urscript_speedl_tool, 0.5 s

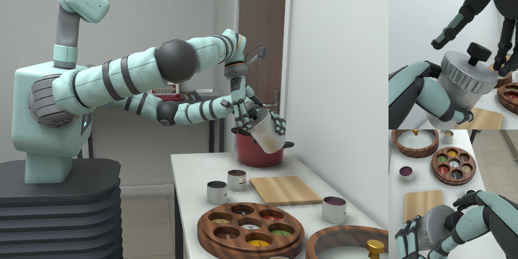R 164 206 1012, 56 80 19, -45 49 -75, 81, tips 13 -11 103, 18 89 104, 4 89 105. L 202 265 1020, -5 63 -77, -76 48 43, 61, tips 12 -4 104, 18 -76 105, 3 -78 105. Base. Camera 411, 0 24 97, 100 0 0

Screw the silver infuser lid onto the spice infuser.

speedl(in_tool([-0.001, -0.001, 0.032, 0.00, 0.00, -0.86]), a=5) # right
rq_move(0) # right
set_thumb([0.000, 0.000, 0.000]) # right
set_index([0.000, 0.000, 0.000]) # right
set_middle([0.000, 0.000, 0.000]) # right
speedl(in_tool([0.000, 0.000, 0.000, 0.00, 0.00, 0.00]), a=5) # left
rq_move(109) # left
set_thumb([0.003, 0.000, 0.000]) # left
set_index([-0.003, 0.000, 0.000]) # left
set_middle([0.000, 0.000, 0.000]) # left
set_base([0.000, 0.000, 0.000])
